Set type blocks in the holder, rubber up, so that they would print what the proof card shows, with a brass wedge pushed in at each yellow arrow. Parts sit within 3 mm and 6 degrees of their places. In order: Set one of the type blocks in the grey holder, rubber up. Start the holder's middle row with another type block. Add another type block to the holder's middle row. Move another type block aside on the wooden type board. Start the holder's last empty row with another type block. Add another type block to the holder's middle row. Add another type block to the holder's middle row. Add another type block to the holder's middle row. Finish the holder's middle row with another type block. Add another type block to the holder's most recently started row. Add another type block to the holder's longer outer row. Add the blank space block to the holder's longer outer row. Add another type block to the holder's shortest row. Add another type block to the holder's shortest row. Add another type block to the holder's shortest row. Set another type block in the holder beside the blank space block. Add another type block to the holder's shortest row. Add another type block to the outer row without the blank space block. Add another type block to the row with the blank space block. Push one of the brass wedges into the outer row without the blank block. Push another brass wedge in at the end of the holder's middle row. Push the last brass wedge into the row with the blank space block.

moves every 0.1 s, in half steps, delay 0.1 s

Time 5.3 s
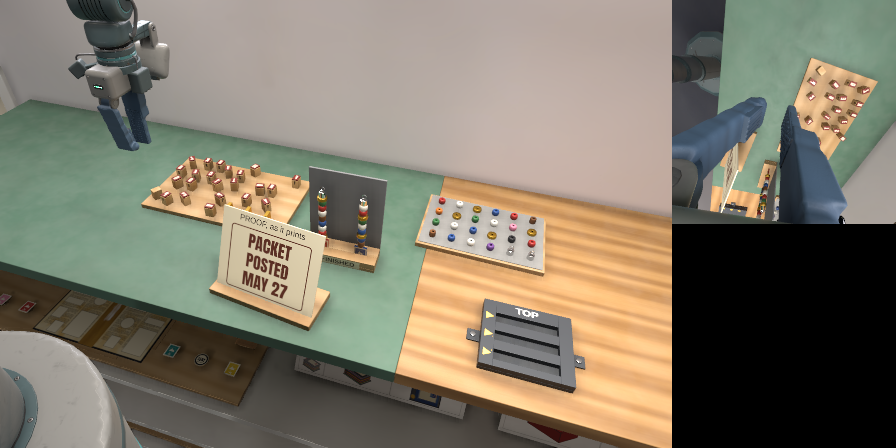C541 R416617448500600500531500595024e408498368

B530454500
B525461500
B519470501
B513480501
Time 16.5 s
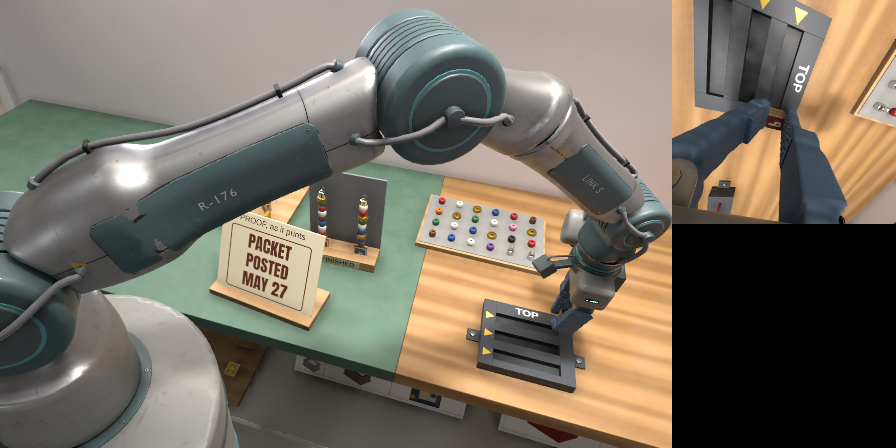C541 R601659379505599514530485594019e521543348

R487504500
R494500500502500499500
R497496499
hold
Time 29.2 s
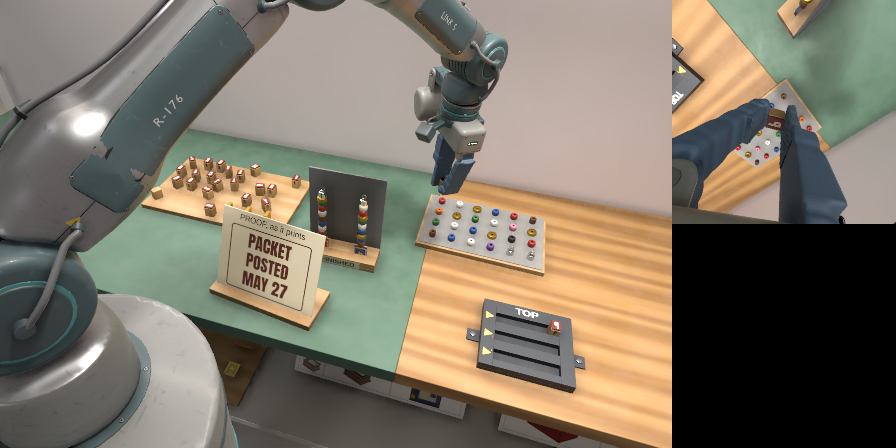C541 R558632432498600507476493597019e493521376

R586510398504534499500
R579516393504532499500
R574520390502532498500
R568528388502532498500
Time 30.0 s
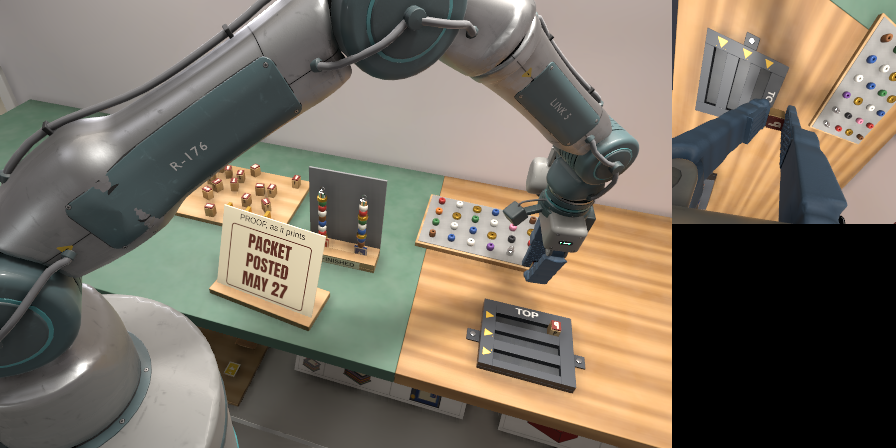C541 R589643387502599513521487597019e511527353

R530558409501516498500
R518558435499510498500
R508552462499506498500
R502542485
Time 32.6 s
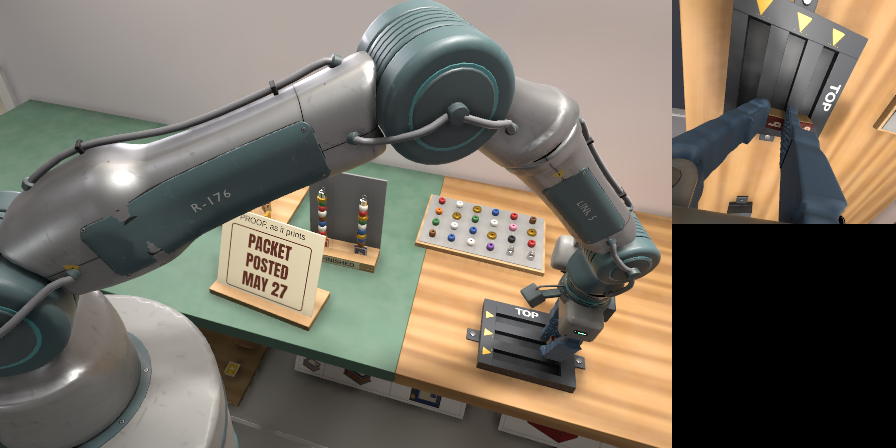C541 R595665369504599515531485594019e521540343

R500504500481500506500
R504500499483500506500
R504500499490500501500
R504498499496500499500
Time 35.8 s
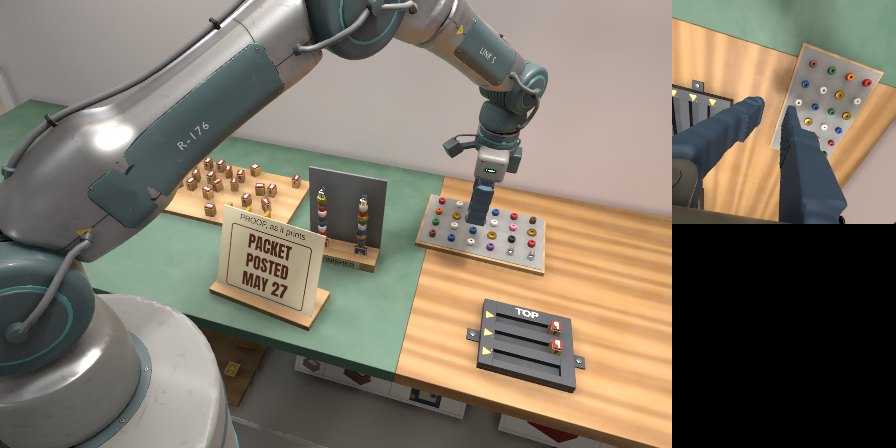C541 R572640424500600501533499594026e502531374

R411480595500502500500
R407482591
R402486587501502502500
R395488581501504502500
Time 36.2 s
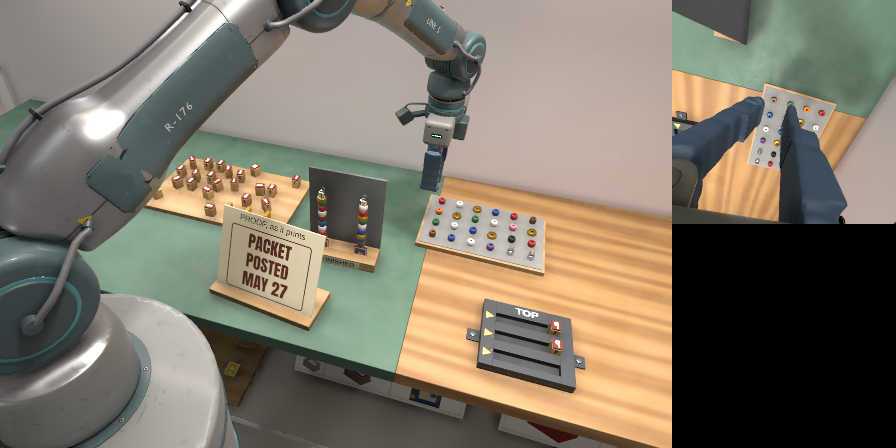C541 R553636445501600500535499594026e492529384

R392490576
R388492572500502500500
R385494568
R382498561500502500500
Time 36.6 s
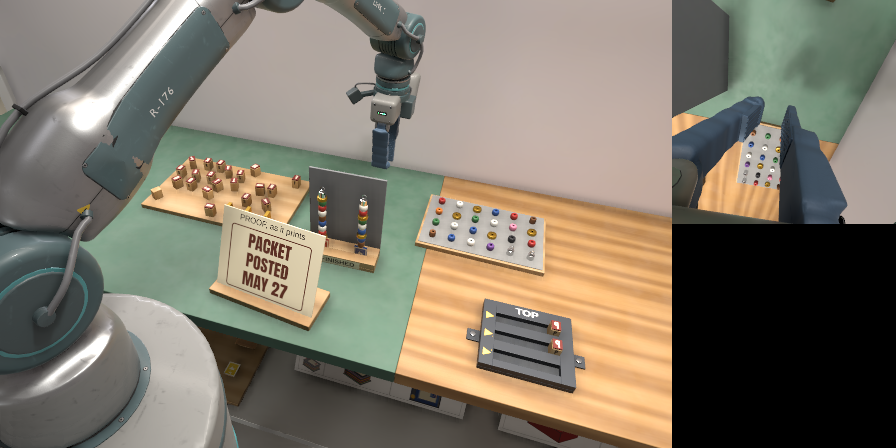C541 R528635463500600500537500593026e481527393

R380500556
R377504549501502502500
R375506543
R372508537501502502500
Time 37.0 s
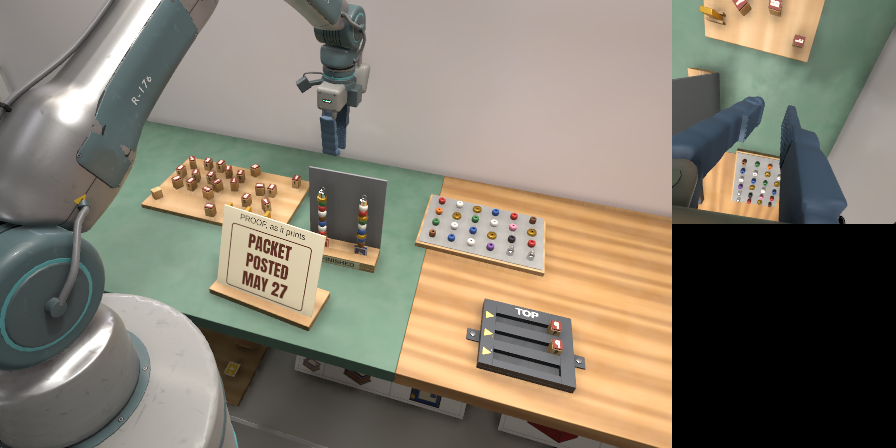C541 R503636475500600500538500592026e468525399

R371510533500504500500
R371512527
R370516521
R369518515
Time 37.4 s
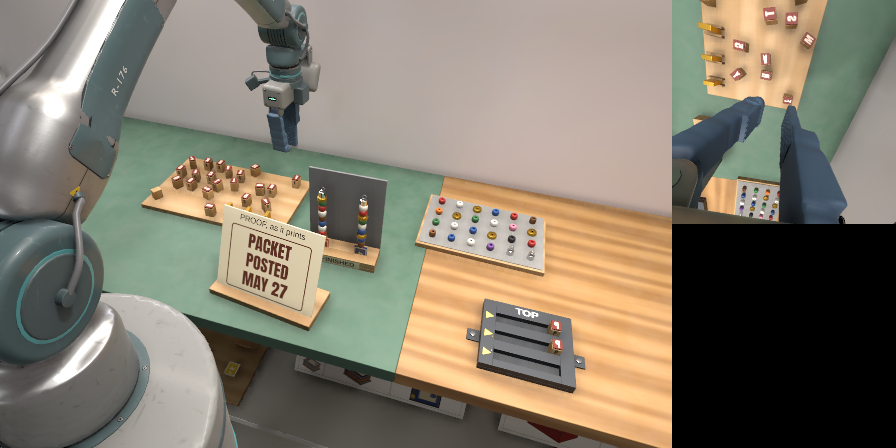C541 R477639482501600500540500592026e455524404

R369522509501502502500
R371526503
R372532497
R377536493500502500500
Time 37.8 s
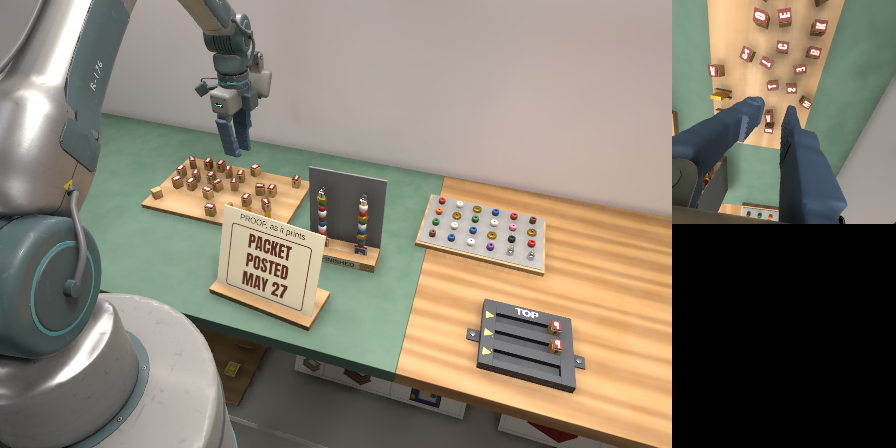C541 R449645484500600500541500591026e441524407

R384540490
R407542487
R432542487
R465534490
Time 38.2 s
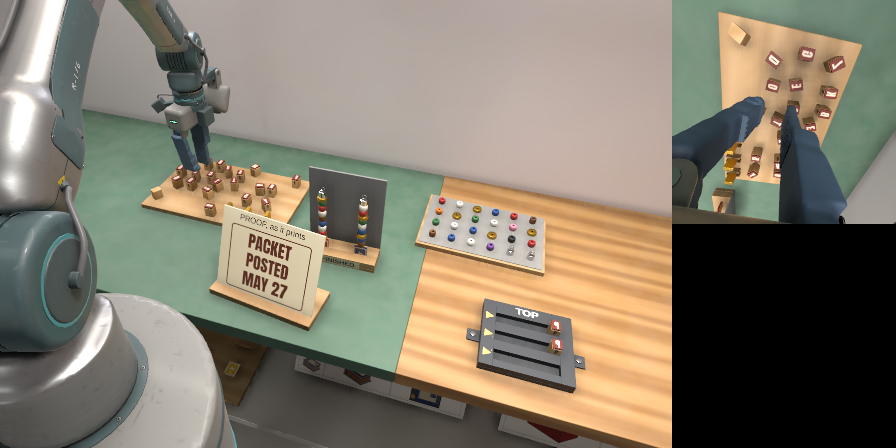C541 R427654483501600500542500591026e428527410

R487524495
R498514496
R501504497501500502500
hold
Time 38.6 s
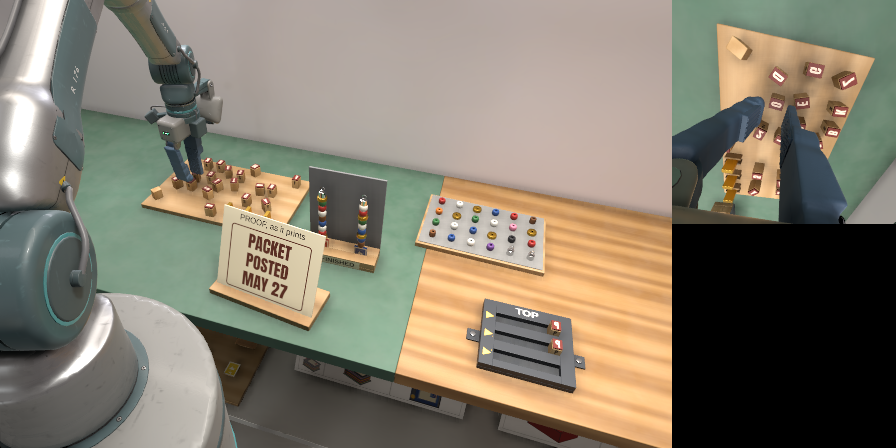C541 R424659482500600500542500591026e426530411

hold
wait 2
R502496499
R504498498
hold
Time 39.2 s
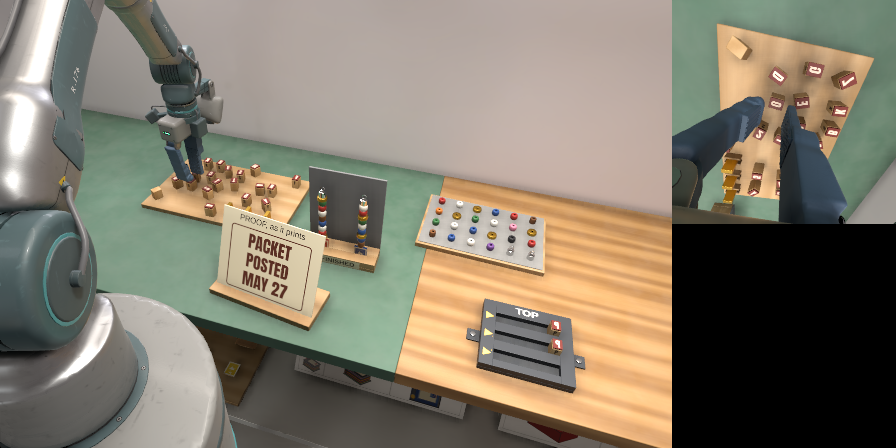C541 R424658482500600500542500591026e426530411

hold
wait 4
R500504496
R499512494500502500500
R499518494
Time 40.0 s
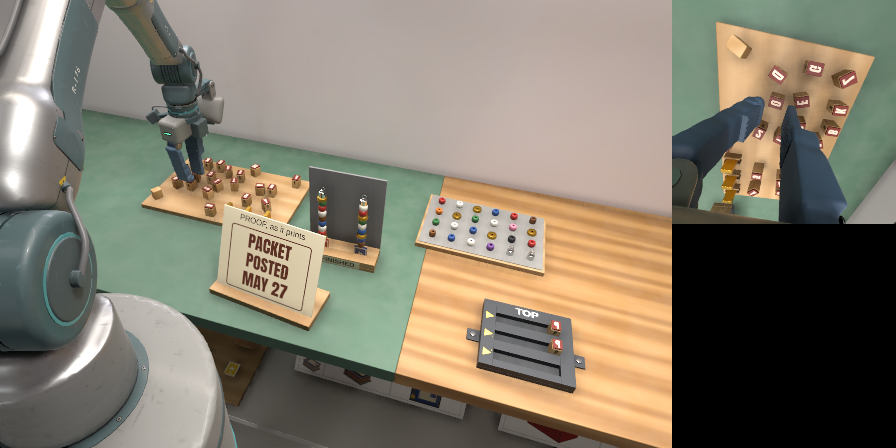C541 R424659482500600500542500591026e426530411

R500520496
R500520496
R500520496
R499514498
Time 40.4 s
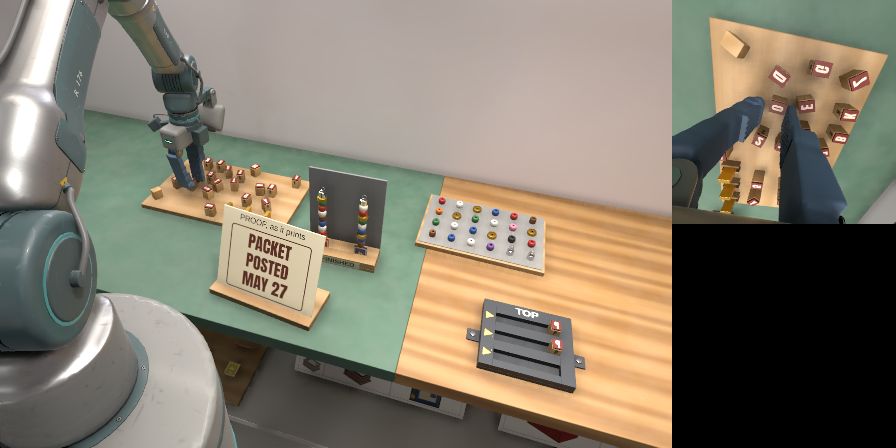C541 R424664481500600500542500591026e426532413

R499506498
R499500498
hold
R501498497
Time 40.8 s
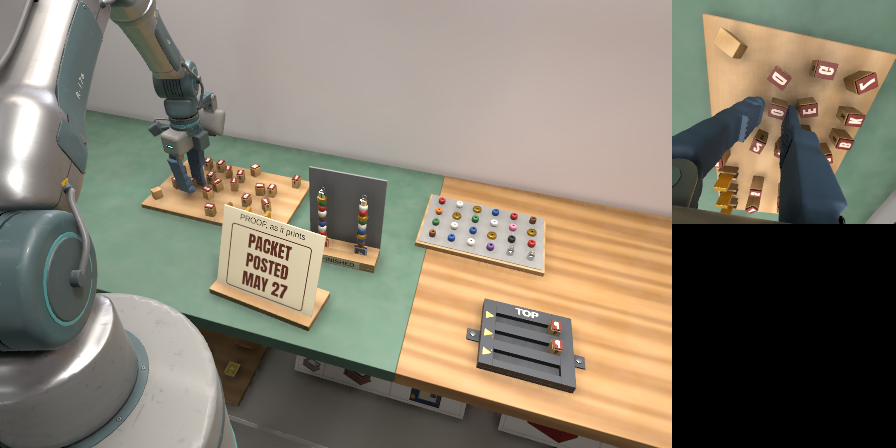C541 R424666481500600500542500591026e426534413

hold
R501498497500500500490
hold
hold
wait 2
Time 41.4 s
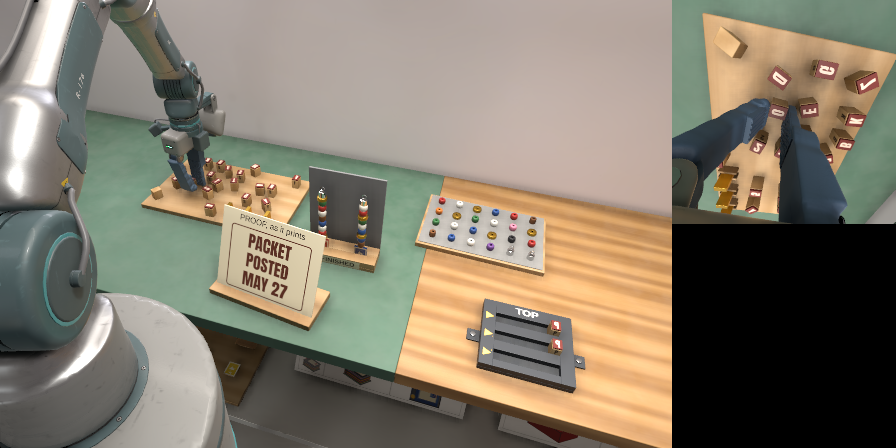C541 R424666481500600500542500591019e426534413

hold
R499480498
R501460497
R504440494
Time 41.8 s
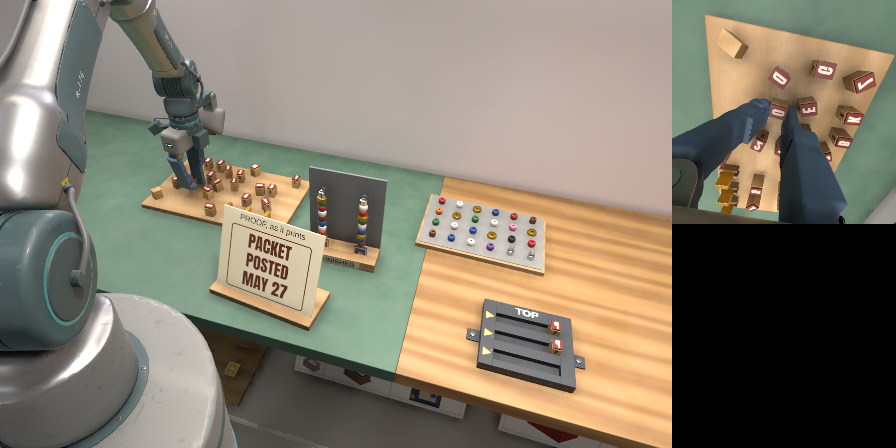C541 R424664481500600500542500591019e426533413

R511428486
R526418470
R543412449500500500500
R558410435502498499500
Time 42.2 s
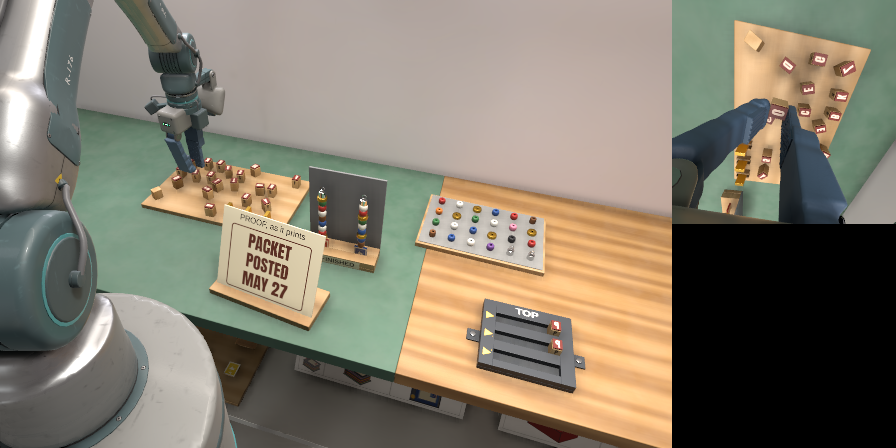C541 R427651478500600500542500591019e427523407

R567412427
R575418424
R579424422499498498500
R583432421
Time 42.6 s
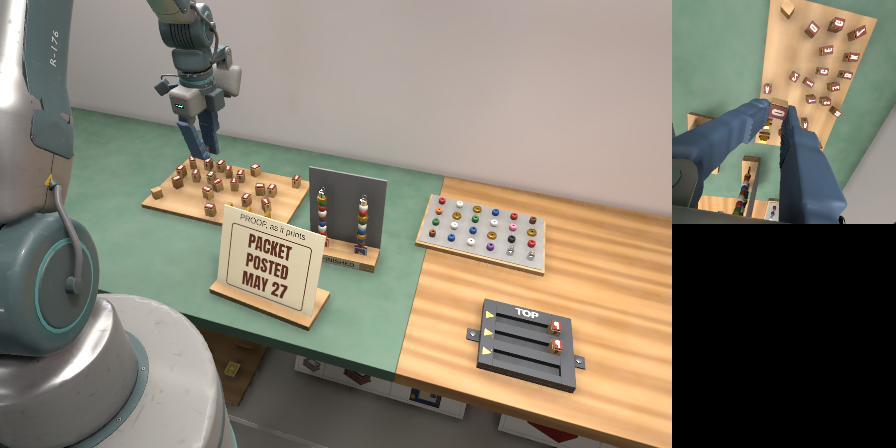C541 R440634464500600502542498591019e434505392

R587436420501498497500
R591442418
R595448417501498497500
R597456418
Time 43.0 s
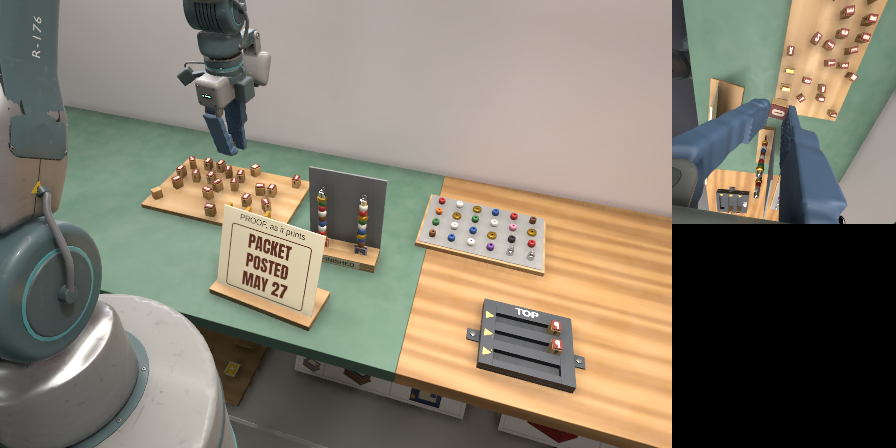C541 R458620448501600503540496591019e441493376

R600462420501498497500
R603468421501496497500
R605474421
R606480421501498497500
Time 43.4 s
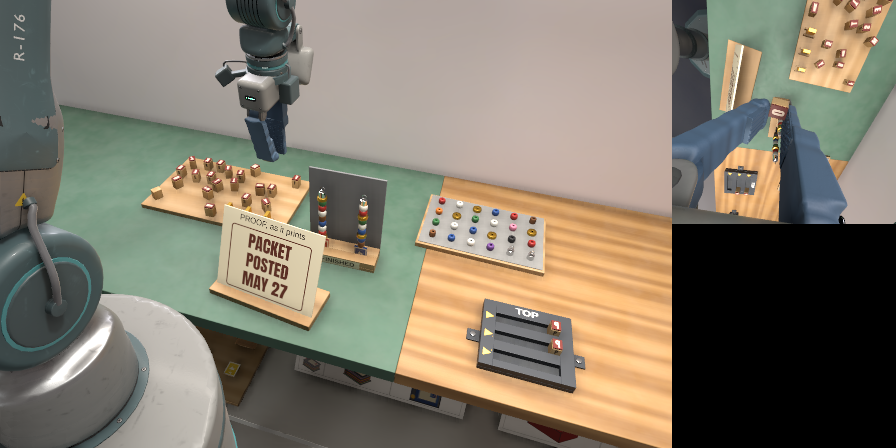C541 R481612429502600505538495592019e447487362

R607486422501498497500
R609494424501498497500
R610500426501498497500
R613506427503498497500
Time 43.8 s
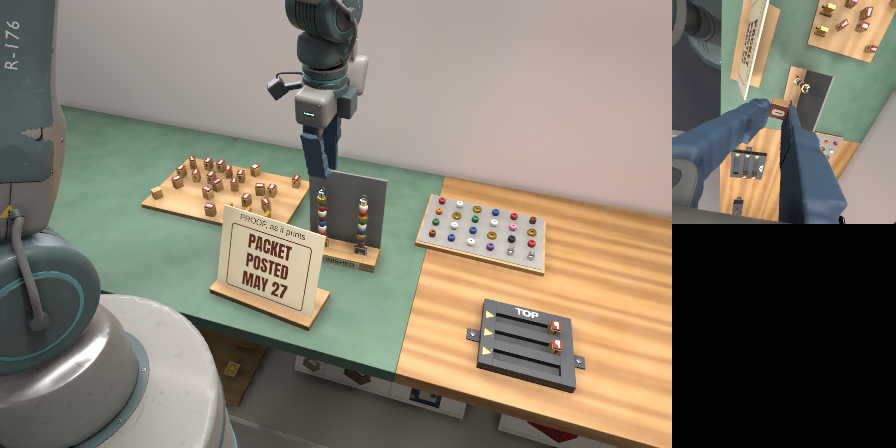C541 R504610413502600507537493593019e454485353

R612512430503498497500
R613520433501498497500
R614526435501496497500
R613534436
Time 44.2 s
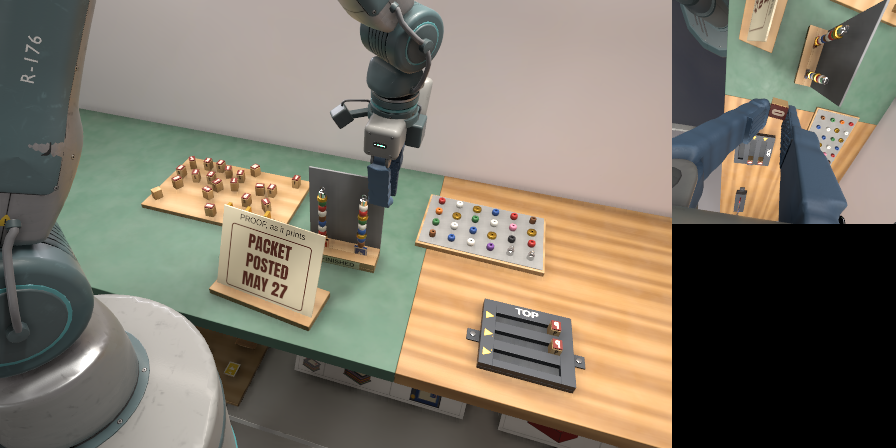C541 R527613399502600509535491593019e465488350

R611538438502498495500
R611546443
R610552446501498497500
R609558449501498497500
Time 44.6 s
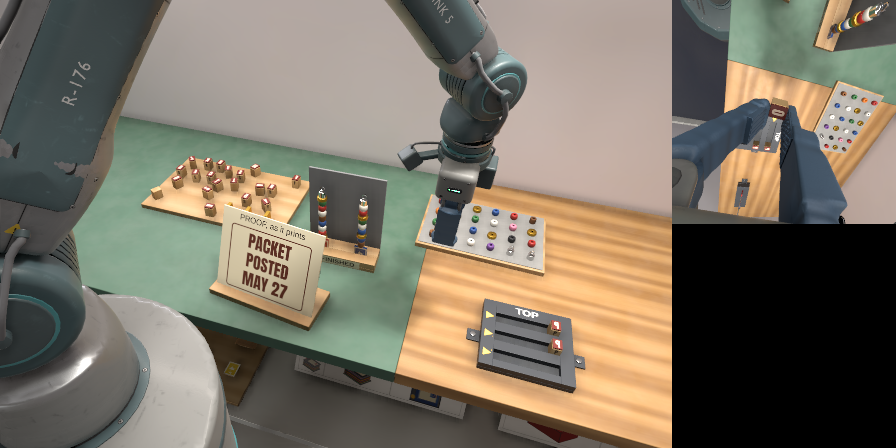C541 R550622387503599510534489594019e480495349

R607564450503498497500
R604570453
R600576458
R593582462501498497500
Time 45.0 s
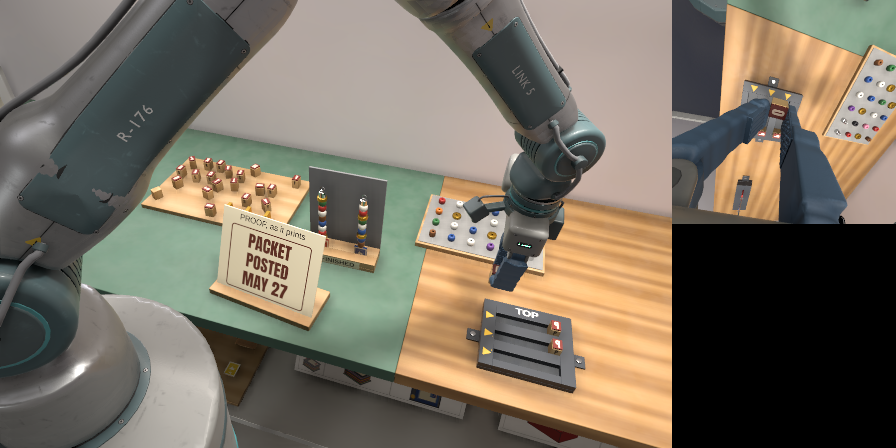C541 R572636377503599512532488594019e498509347

R584586467
R565582474
R543570484501500496500
R521550493
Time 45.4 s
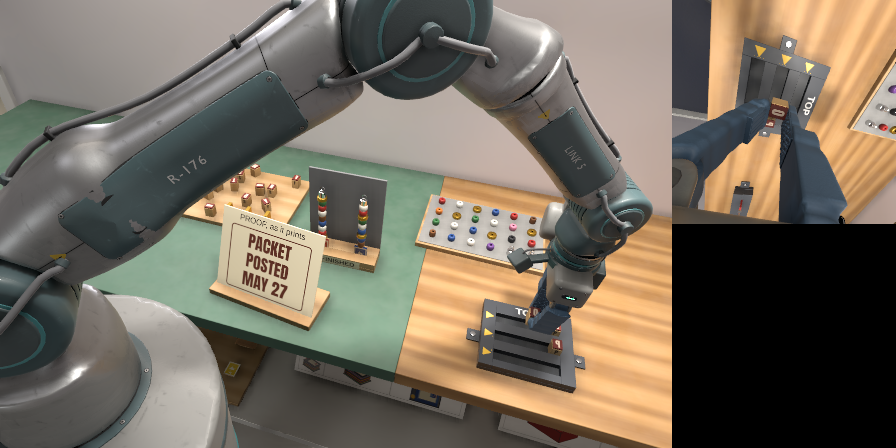C541 R588653372503599512531487594019e513527345

R506532498
R499516498
hold
hold
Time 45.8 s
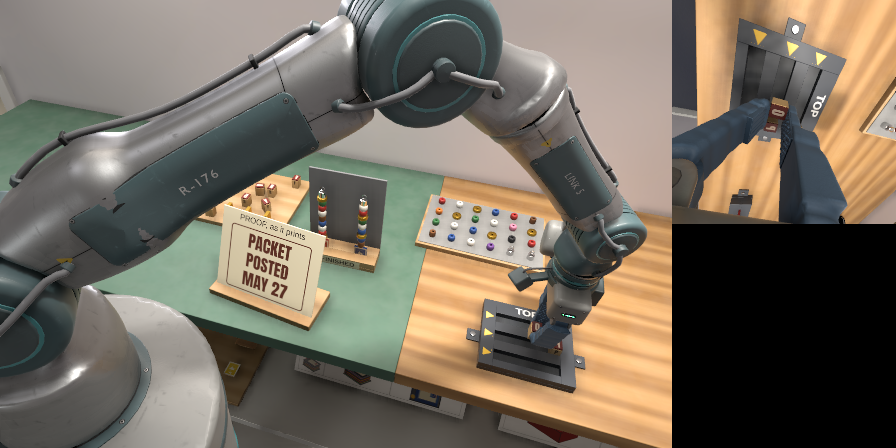C541 R590659371504599513531487594019e517533345

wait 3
R496496499
hold
hold
R497498497
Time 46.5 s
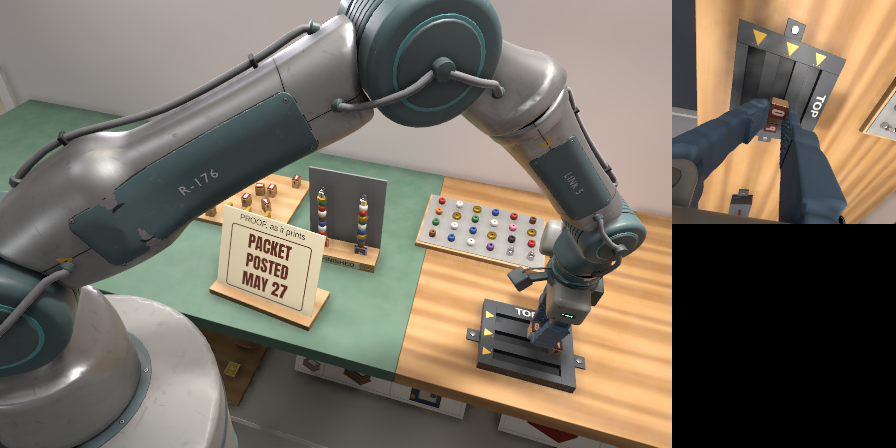C541 R590659371504599513531487594019e517533345

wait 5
R502506499504500499500
R504516501506500498500
R502520499
R499516498502500499500
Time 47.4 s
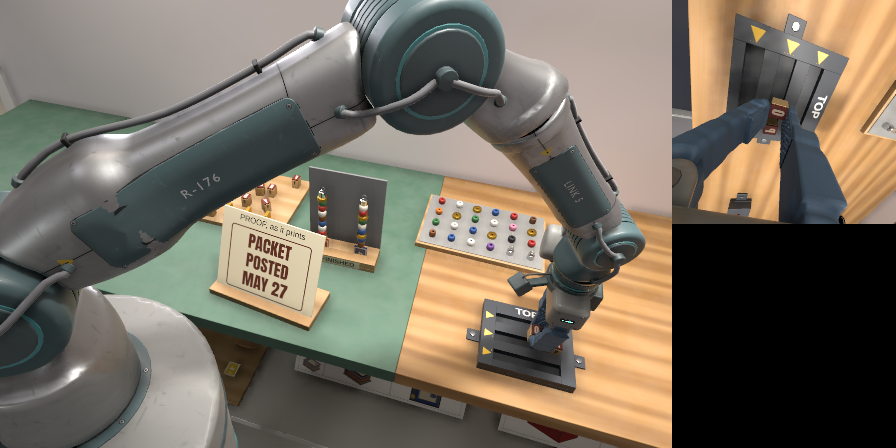C541 R590661371505599515531485594019e517534344

R499510498
R499506496
R497502497
R496502495
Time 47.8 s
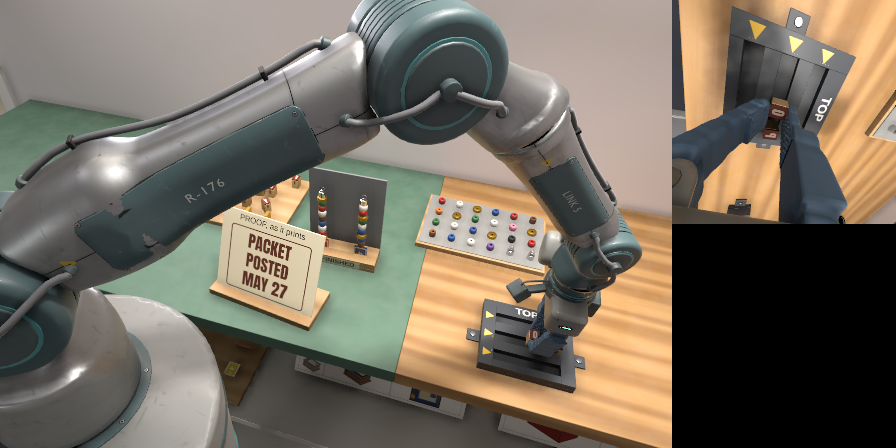C541 R591664371505599515531484594019e519536344

R497504497492500502500
R497506499487500504500
R499506503483500506500
R498502501485500505500
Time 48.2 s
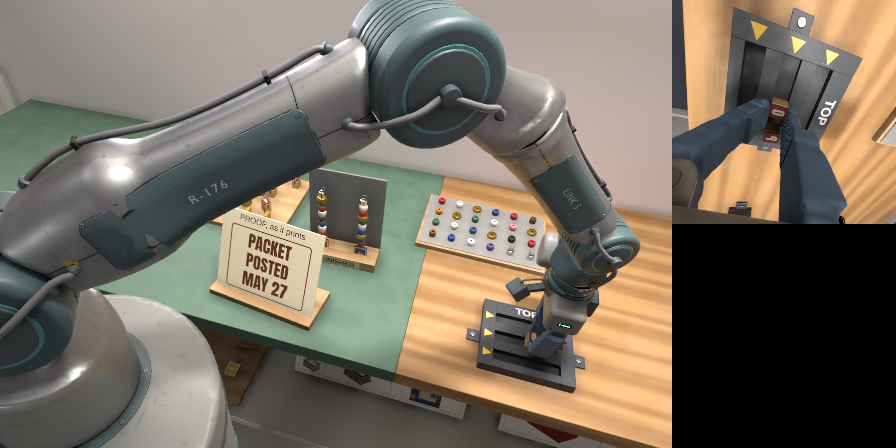C541 R590666371503600509531490594019e519538346

R500500500490500503500
R497500499496500501500
hold
hold
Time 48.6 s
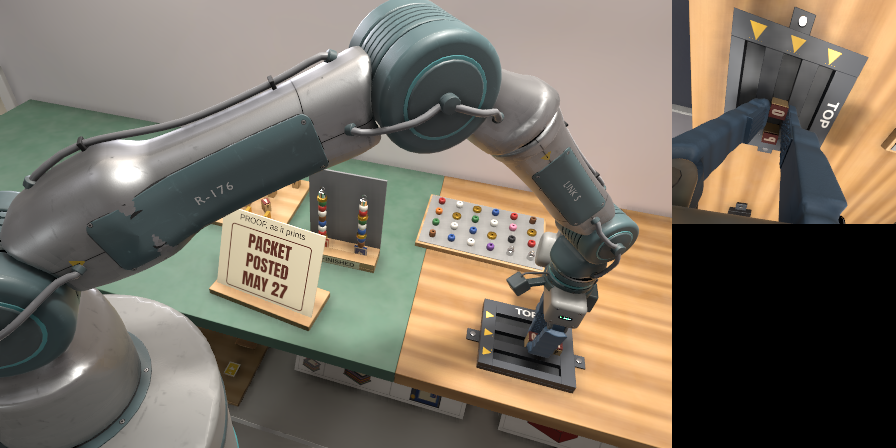C541 R591666371500600502531498595019e520541349

hold
R499496498500500500510
R499496498500500500507
hold
hold
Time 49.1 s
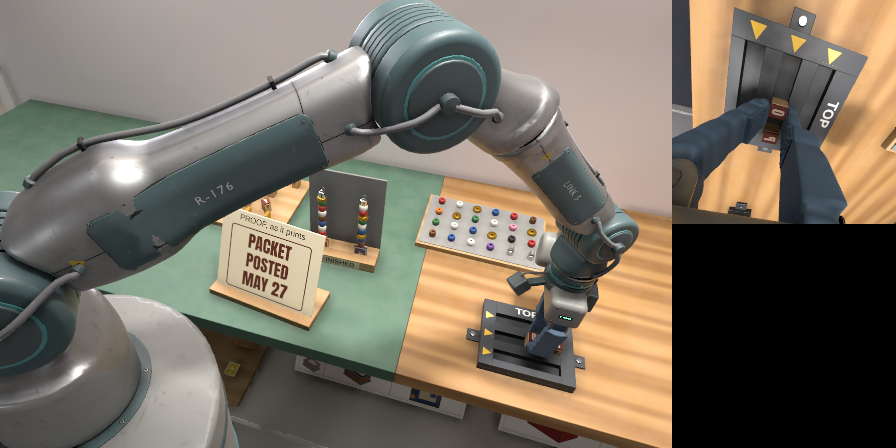C541 R591666371500600502531498595025e520541349

hold
hold
hold
R498498501
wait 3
